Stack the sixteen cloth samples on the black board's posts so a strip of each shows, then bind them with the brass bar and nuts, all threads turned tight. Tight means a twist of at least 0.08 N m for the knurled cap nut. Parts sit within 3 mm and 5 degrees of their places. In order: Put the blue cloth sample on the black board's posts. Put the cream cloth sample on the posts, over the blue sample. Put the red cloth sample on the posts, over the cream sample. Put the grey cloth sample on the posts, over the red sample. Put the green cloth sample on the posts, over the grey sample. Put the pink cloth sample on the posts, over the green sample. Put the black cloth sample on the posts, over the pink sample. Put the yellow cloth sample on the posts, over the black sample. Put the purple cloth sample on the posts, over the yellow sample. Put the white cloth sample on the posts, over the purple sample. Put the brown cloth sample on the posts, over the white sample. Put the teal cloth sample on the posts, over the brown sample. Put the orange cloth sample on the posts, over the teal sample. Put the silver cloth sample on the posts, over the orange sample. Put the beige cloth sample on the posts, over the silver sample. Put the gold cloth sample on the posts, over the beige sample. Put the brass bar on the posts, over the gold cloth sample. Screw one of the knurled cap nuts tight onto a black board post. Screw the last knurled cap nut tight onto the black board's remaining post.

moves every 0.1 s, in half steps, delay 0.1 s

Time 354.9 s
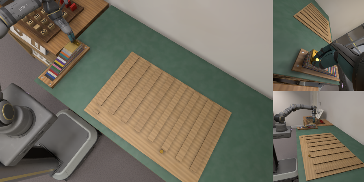C570 R424689394501600500552500415009t512528605i518548605m503550606e368639347

R501498498500502500500t502512496i499494498m500495498
hold
hold
hold
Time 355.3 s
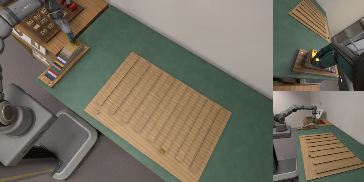C570 R424689394500600500548500413009t513528605i518548605m503550606e370641348

R501498498500504500500t501507498i500496499m501497499
Rt500502500i500499500m500499500
R503498499500466500500t500499500i500501500m500501500
R502498501502420501500t500499500i500501500m500501500
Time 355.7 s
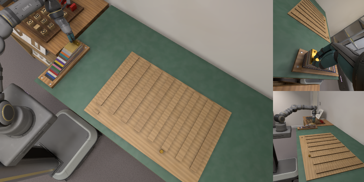C570 R424689394500600500547500412010t513527605i518549606m503550606e370641348

R497496501500384500500t500498500i500502500m500502500
R497498498500372500500t500498500i500503500m500502500
R498498499498370499500t500495500i500507500m500506499
R498500499500370500500t500496500m500505499
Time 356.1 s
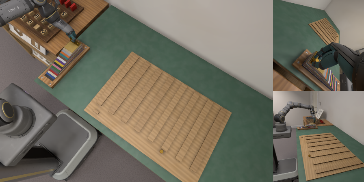C570 R424689394499600500591500459015t513525605i518551606m503553606e357625336

R498500499501370498500t500498500
R497500498503370499500m500501500
R497502498502372501500
R498502496500378500500
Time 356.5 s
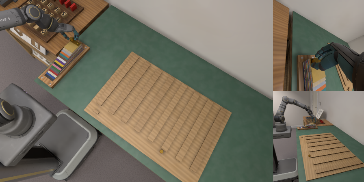C570 R424689394500600500593501536023t513522605i518557606m503557605e363611320

R501498498500388500500
R502494497503400499500
R504492498503406499500
R504494498503406499500
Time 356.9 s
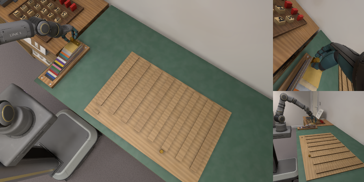C570 R423690394500600498557502582023t513522605i518557606m503557605e375606312

R503494499502400501500
R502496501502392504500
R502496501502382504500
R502498501502376504500e570542546
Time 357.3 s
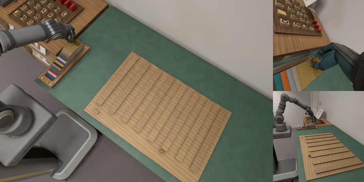C570 R423689393501600499493502600023t513522605i518557606m503557605e389609311

R503498499502372504500
R503498499501370503500
R506500499501370503500
R507500497499370502500
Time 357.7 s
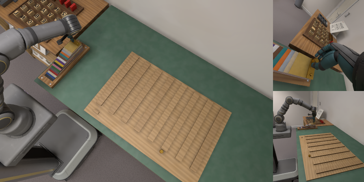C570 R423689393501600500425501566023t513522605i518557606m503557605e401619321

R507500497499370502500
R504500498499390502500
R501500498499432502500
hold
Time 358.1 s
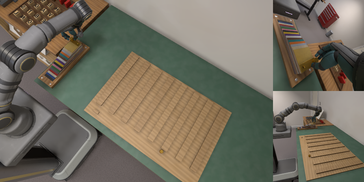C570 R424689393500600501400500505023t513522605i518557606m503557605e407633331

hold
R501500498
hold
R501500498500498500500t500507500i500494500m500495500
R501498498500492500500
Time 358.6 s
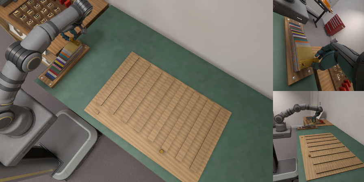C570 R424689393500600500400500493023t513522605i518557606m503557605e407636333

R500498500500490500500t500507500i500493500m500495500
R500500500500492500500t500506500i500493500m500494500
R500500500t500501500i500493500
Rt500504499i499497499m501499500
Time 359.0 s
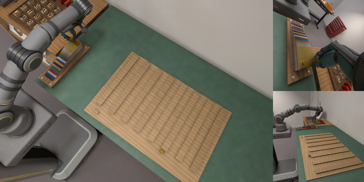C570 R424689393500600500401500488011t513528606i518550606m503551606e407638334

R502500501500520500500t500509497i499496498m501499499
R500500500500560500500t501514495i499494497m501498498
R500500500500600500500t501514495i499492497m500496498
R498498499500622500500e463396427
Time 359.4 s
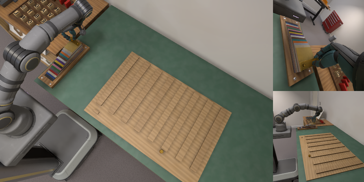C570 R424689393500600500400500508009t513529605i518549606m504552606e407634332

R497498501500628500500t501512496i499492497m500495498
R499498502500630500500
R499498502500630500500
R500498500500630500500
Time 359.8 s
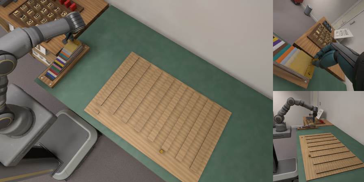C570 R423689393500600499434500575009t513529605i518549606m503552605e399617319

R502498501501626498500
R503500499501620498500
R503500499501614498500
R502500501500604500500
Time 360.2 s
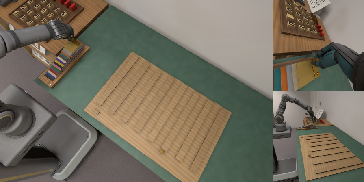C570 R423689393500600499513501599009t512530605i518549606m503552606e384607309

R502500501500594500500
R503500502500588500500
R503500502499592497500
R504500500499598497500e416522552
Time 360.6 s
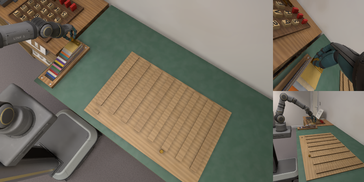C570 R423689394498600500558501581009t512530604i518549606m503552606e377606310

R506498501498608496500
R507498500498618496500
R507498500498626496500
R506498499498630496500
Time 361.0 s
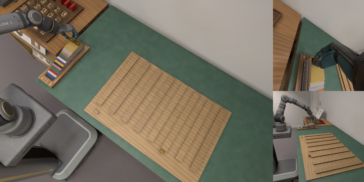C570 R424689394498600501596501528009t513530605i518549606m503552605e363611320

R506498499497630498500
R504500498498630499500
R504500498498628499500
R502500497500628500500
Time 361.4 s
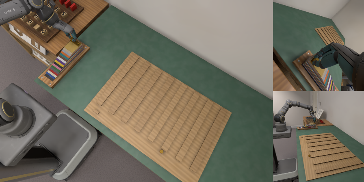C570 R424689394500600501582500443009t512530605i518549606m503552605e360630341

R502500497497600501500
R502500497499558502500
R502498497499522502500
hold
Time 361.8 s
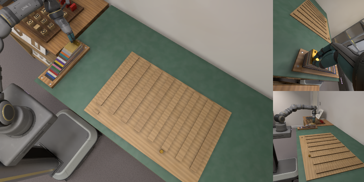C570 R425689394500600500550500413009t512529605i518549606m503552605e370639347

Rt503512496
hold
R501498498500502500500t501506499i500497499m500498499
R501498498500508500500t499500500i500501500m500501500
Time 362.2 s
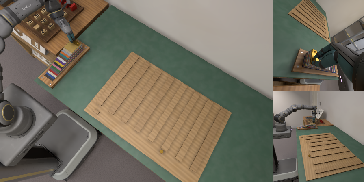C570 R425689394500600500548500412009t513529605i518549606m503551605e371640348

R501498498500482500500t499499500
R501498498500438500500t499499500i500502500m500502500
R500498500500396500500t500498500i500502500m500503500
R498498499500376500500t500497500i500504500m500504500
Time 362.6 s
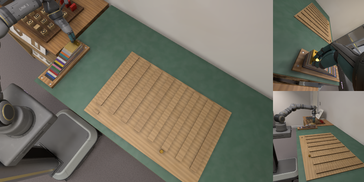C570 R425689394500600500563500423013t513526605i518551606m503553605e368638346

R498498499500370500500t500494499i500506500m500504500
R497498498500368500500t500496499m500502500
R496500500500368500500
R496502500501368498500
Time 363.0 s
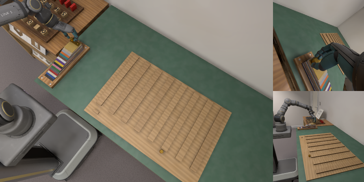C570 R424689394499600500599500489023t513522604i518556606m503557605e358622333

R497502498502372501500
R499502497502378501500t500501500
R499498497502386501500
R501496498503398499500
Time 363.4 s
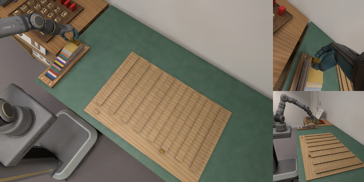C570 R423690394499600499579502561023t513522604i518557606m503557605e367609317

R503492499503406499500
R504494498503410499500
R503494499502404501500
R502496501502400501500
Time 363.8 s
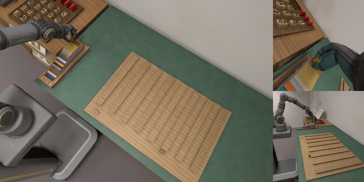C570 R423690393500600498534501594023t513522604i518557606m503557605e380606309

R502496501503388502500
R502496501503380502500
R503496499503372502500
R503498499501370503500
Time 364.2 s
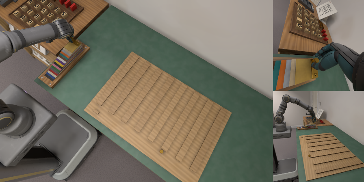C570 R423689393501600499467501594023t513522604i518557606m503557605e390609311

R504500498501368503500e569574567
R506500499501370503500
R506500499499370502500
R506500499499374502500
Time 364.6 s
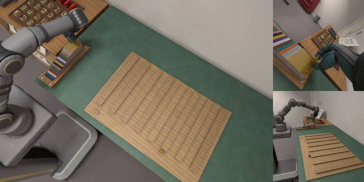C570 R424689393501600501410500543022t513522604i518557606m503557605e403621322

R505502496499406502500
R502502497499448502500
hold
hold
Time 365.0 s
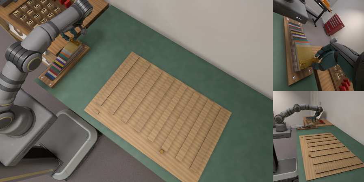C570 R424689393500600500400500492022t513522604i518557606m503557605e408637333

hold
R500498500500496500500t500501500i500497500m500498500
R500498500500490500500t500505500i500494500m500495500
Ri500494500m500495500
Rt500504500i500493500m500494500
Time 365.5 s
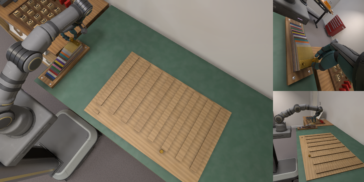C570 R424689393500600500401500489017t513525604i518553606m503554606e408638334

Rt500504500i500493500m500494500
R501500498500506500500t500499500i500498499m500494500
R501500498500542500500t500502499i499496498m500499499
R500500500500584500500t501507498i499494498m500499499
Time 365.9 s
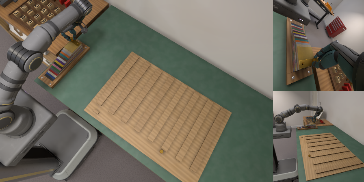C570 R424689393500600500401500488011t513526605i518549606m503550606e408638334

R500498500500616500500t501512497i499492498m500498498
R500498500500628500500t501512497i499492497m501497498
R500498500500632500500t501511497m501496498
R500498500500632500500
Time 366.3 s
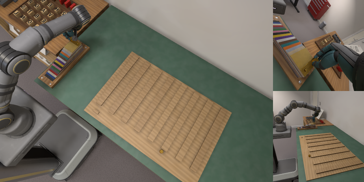C570 R424689393500600500411500545010t512527604i518548606m503550605e404623323

R500498500500630500500
R502498501501628498500
R502498501501622498500
R503498499501618498500
